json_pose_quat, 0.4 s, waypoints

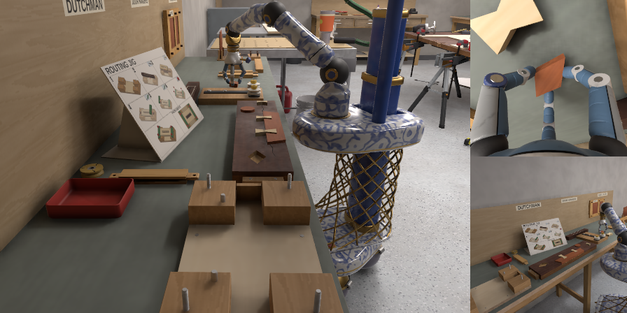R 327 -496 34, 0 -1 -100, 99 13 0, 45, tips 0 -31 146, 27 16 146, -25 15 146. Base. Camera 873 1325 444, -27 -88 -40, -96 29 -1
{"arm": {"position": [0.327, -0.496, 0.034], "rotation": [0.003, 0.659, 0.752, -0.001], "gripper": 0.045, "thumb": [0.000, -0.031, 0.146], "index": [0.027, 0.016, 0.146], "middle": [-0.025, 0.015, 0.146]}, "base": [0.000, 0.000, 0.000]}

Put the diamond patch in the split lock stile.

{"arm": {"position": [0.332, -0.475, 0.090], "rotation": [0.001, 0.656, 0.755, 0.002], "gripper": 0.030, "thumb": [0.000, -0.023, 0.144], "index": [0.019, 0.009, 0.143], "middle": [-0.017, 0.008, 0.143]}}
